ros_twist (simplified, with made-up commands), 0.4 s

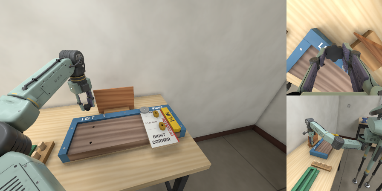R 803 114 134, 1 1 -100, 64 -77 0, 38. Base. Camera 242 -27 492, 82 -26 -52, -30 -95 0

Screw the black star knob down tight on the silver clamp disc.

twist: {linear: {x: -0.085, y: -0.218, z: 0.010}, angular: {x: 0.01, y: 0.00, z: 0.71}}
gripper: {position: 0.029}
cmd_vel: {linear: {x: 0.000, y: 0.000}, angular: {z: 0.000}}
